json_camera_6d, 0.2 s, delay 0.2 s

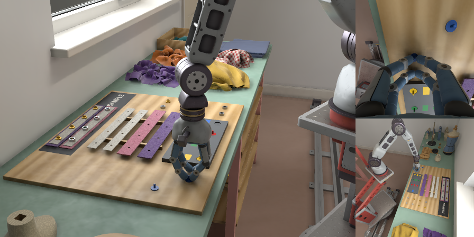R 33 132 1059, -1 91 40, -96 -12 26, 4, tips 18 -9 147, 18 11 147, -18 7 146, -18 -6 146. Base. Camera 581, 0 -91 -41
{"arm": {"position": [0.033, 0.132, 1.059], "rotation": [-0.287, 0.386, -0.877, -0.958, -0.123, 0.259], "gripper": 0.004, "thumb": [0.018, -0.009, 0.147], "index": [0.018, 0.011, 0.147], "middle": [-0.018, 0.007, 0.146], "ring": [-0.018, -0.006, 0.146]}, "base": [0.000, 0.000, 0.000]}

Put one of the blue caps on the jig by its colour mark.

{"arm": {"position": [0.033, 0.120, 1.053], "rotation": [-0.287, 0.394, -0.873, -0.958, -0.125, 0.259], "gripper": 0.000, "thumb": [0.018, -0.004, 0.145], "index": [0.018, 0.003, 0.145], "middle": [-0.018, 0.001, 0.144], "ring": [-0.018, 0.000, 0.145]}, "base": [0.000, 0.000, 0.000]}
